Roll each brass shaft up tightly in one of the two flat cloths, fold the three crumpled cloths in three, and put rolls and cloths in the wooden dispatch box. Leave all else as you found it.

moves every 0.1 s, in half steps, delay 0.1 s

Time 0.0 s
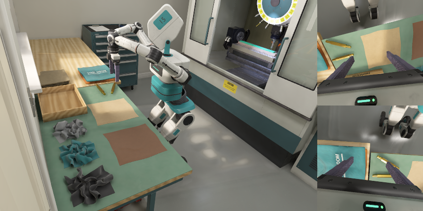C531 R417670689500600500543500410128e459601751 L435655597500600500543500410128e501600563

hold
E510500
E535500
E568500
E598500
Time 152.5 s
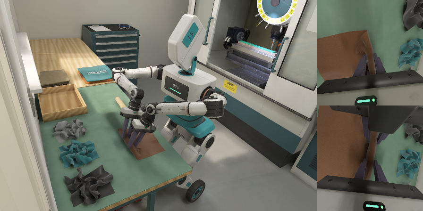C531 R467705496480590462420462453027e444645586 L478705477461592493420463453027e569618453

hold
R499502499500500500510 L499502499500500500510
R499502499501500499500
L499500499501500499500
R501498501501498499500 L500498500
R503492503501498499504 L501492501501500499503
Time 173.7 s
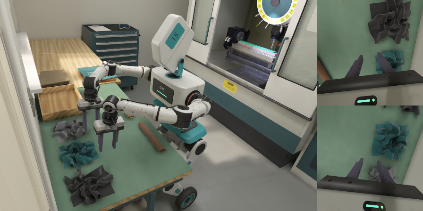C531 R420689493496600492415493449054e431630572 L451686450489599506414493449056e533625440

R491526483504480501500
R487534477506476499500
R484540475506474499500
R486544479504478501500
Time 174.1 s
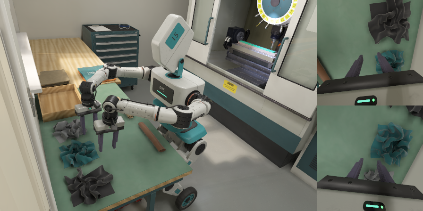C531 R418694489498600496423496437054e433633566 L451686450489599506414493449056e533625439

R489544484503484500500
R495538491502490501500
R498530496500496503496
R500524500500500500500
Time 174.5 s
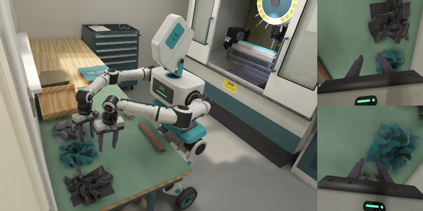C531 R416703486499600499432498427051e437638559 L451686450489599506414493449056e533625440

R500520500
R500514500
R500508500
hold
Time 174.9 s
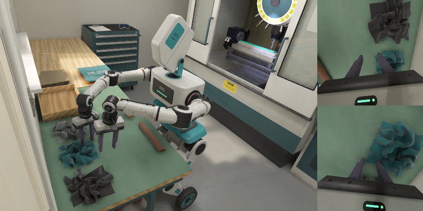C531 R415708485499600499432498427047e436640559 L451686450489599506414493449056e533625440

R500504500
hold
hold
R500504500500500500496
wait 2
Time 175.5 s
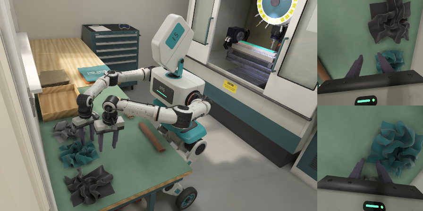C531 R415708485498600498432498427046e436640559 L451686450489599506414493449056e533625439

hold
hold
hold
R500504500501500498494
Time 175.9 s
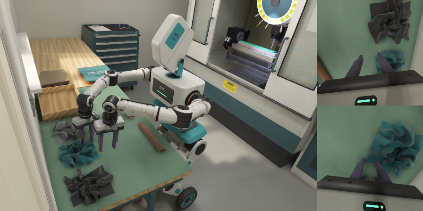C531 R415708485498600498432497427043e436640559 L451686450489599506414493449056e533625439

R498504499
R498504499500500500495
R497504498
R497504498503500500495
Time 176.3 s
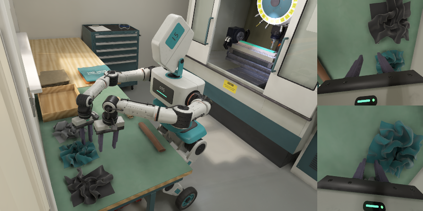C531 R415708485498600497432497427032e436640559 L451686450489599506414493449056e533625439

R497504498
R497504498500500500495
R496504495
R497504498500500500495
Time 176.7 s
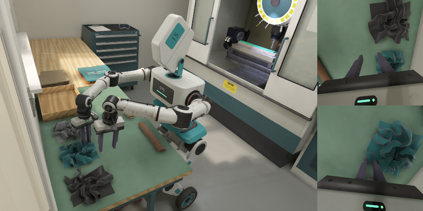C531 R414708484498600497432497427021e437641558 L451686450489599506414493449056e533625439

R495504496
R497504498499500502492
R495504496499500502492
R495504496499500502500
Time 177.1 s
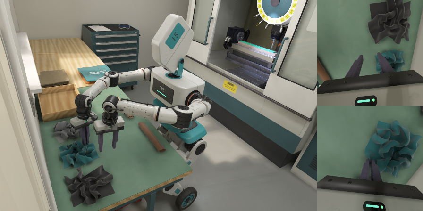C531 R413708483497600496432495427007e438641557 L451686450489599506414493449056e533625439

R495504494499502502495
R493504492499502502500
R494504495
R495504496
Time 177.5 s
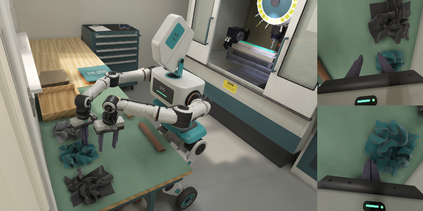C531 R412708482497600495432494427002e438641556 L451686450489599506414493449056e533625440

hold
hold
hold
R497502500 L497504500
R499498502 L492506501498498499496
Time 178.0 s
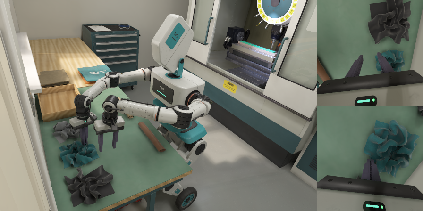C531 R412708482497600495432494427002e438641556 L451686450489599506414493449056e533625440

R499494504498504499500 L484512505500496497500
R501488508495506496500 L480516510500494497494
R503484512494508495500 L477520510498492496500
R504484518494510495500 L473522509495492496500
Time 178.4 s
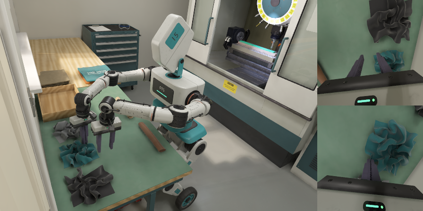C531 R412706483498600493429493430002e437640559 L447689452491599505416495446050e529626442

R503484520494510495500 L471524511495492496500
R504484521494510495500 L471524511498492496500
R506486522492510494500 L473526509496490495500
R503488522493510492500 L475526509496490495497
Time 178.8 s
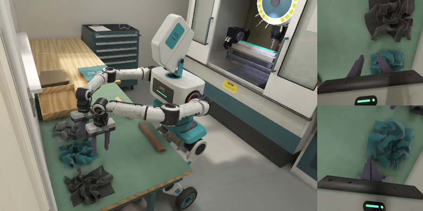C531 R413703487500599488424492436002e432639567 L441694454494600502419497441050e521628447

R502490524495510494500 L478524508496492495500
R503492522495510494500 L481520505495494496500
R501494516495508496500 L485514503497496498500
R501498508497504498500 L490508503
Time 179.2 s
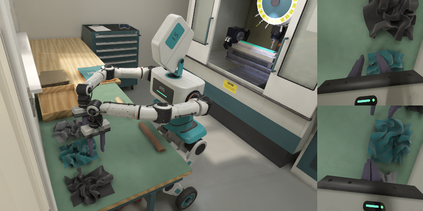C531 R414700492504598483419493442002e428639576 L436699455498600499423498436047e513631454

R500500503 L496504502
hold
L500500500
R500500500
hold
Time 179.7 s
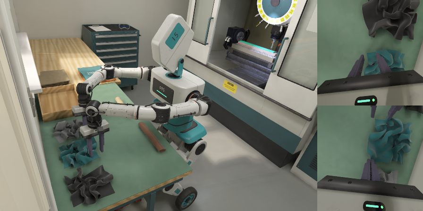C531 R414700493504598482418493443002e427639579 L435700456499600499423498436047e512632456

L500500500
L500502500
L500506500
L500514500
L502520501
L502524501
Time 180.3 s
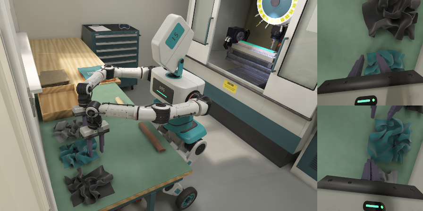C531 R414700493504598482418493443002e427639579 L435701456498600499423498436047e512633456

L502526501
L500524503
L500518500e500500500
L500512500
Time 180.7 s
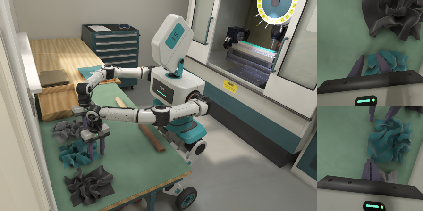C531 R414700493504598482418493443002e427639579 L436706456499600499423498436047e512636455

L500506500
L500504500
L500504500
hold
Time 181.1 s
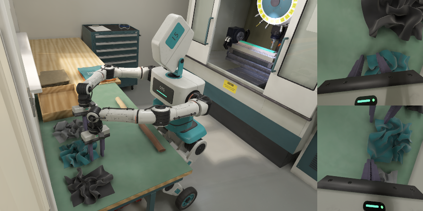C531 R414700493504598482418493443002e427639579 L436708456498600499423498436047e512635455

hold
L500504500500500500495
hold
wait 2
L502504501501502498495
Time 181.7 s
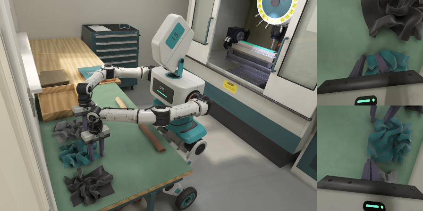C531 R414700493504598482418493443002e427639579 L435708456498600498423497436042e512635454

L498504499
L498504499501500498495
L497504498
R500500500 L497504498500500500494
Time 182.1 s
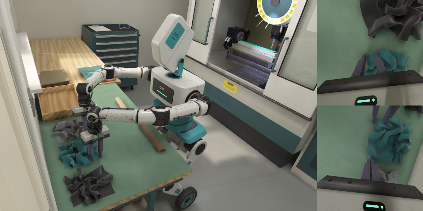C531 R414700493504598482418493443002e427639579 L435708456498600498423497436032e512635455

L495504496
L497504498498500499495
L495504496
L496504495500500500495
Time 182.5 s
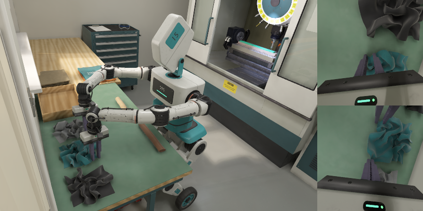C531 R414700493504598482418493443002e427639579 L434708455498600498423497436021e511636456

L496504495
L496504495499500502492
L495504496499500502492
L496504495499500502495
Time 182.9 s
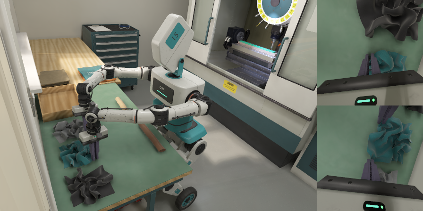C531 R414700493504598482418493443002e427639579 L433708454497600497423496436007e510636456

L493504492499500502500
L492504491
L492504494499500502500
hold
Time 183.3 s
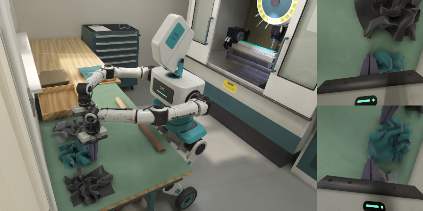C531 R414700493504598482418493443002e427639579 L432708453496600497423495436002e510636457

hold
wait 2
R500500500501502498500 L500500497
R499498502503502500500 L502494497500502500500
R500492503503502502500 L506482499500504500500
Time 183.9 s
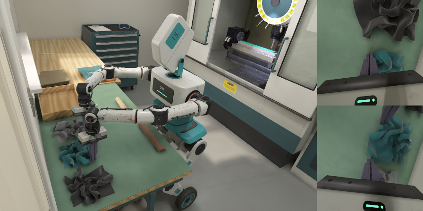C531 R414700493504598482418493443002e427639578 L432708453495600496423494436002e510636457

R502486504504504505500 L510472503499506502500
R502482507504504505500 L515466504499506502500
R504476511505504504500 L518460506502508501500
R512464517505506506500 L526446515500510503500
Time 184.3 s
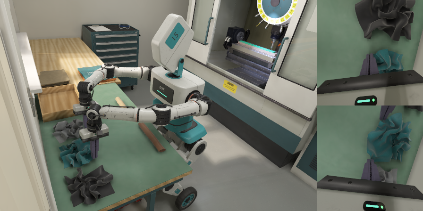C531 R414698494501599485417492445002e427636578 L434703453494600496421493440002e513633454

R520452523505506509500 L536434523496510505500e541450473
R528444529506506512500 L542430527495508506500e544446476
R531442534506506512500 L542432530496508505500
R533440536503504512500 L542434530495508506500
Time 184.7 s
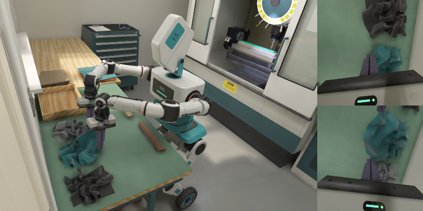C531 R418687499493599488415488449002e428630581 L441689458490599494417488446002e522623448

R535438537501504511500 L542434530495506506500
R536438538500502510500 L541434532494504508500
R535438540498502509500 L540434533495502509500e539458495
R531438542497500510500 L539434535495502509500e537456501
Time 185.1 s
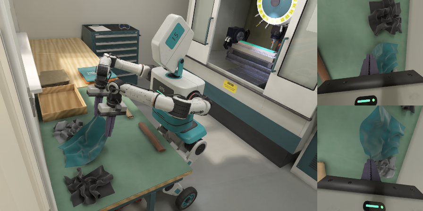C531 R426674507483598489415480451002e428621588 L450674464483598490416480450002e532615444

R530438543495500509500 L536434538494502508500
R530438546495500509500 L534436541494500508500
R529436548494500511500e513464543 L530436546494500511500
R526436548493500512500e516464545 L529436548493500512500
